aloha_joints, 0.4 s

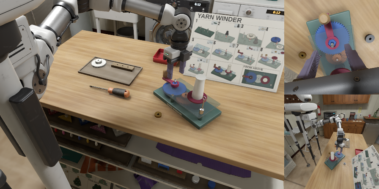R joints -14 107 103 95 73 77 -136, 693 -288 945, 0 0 -100, 85 -52 -1, 54. Torso joints 665. Base. Camera -60 -451 1470, 71 29 -64, 37 -93 -1
[-0.236, 1.869, 1.792, 1.658, 1.282, 1.339, -2.375, 0.49, 0.665, 0.000, 0.000, 0.000]

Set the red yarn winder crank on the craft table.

[-0.233, 1.863, 1.801, 1.653, 1.289, 1.332, -2.386, 0.49, 0.665, 0.000, 0.000, 0.000]
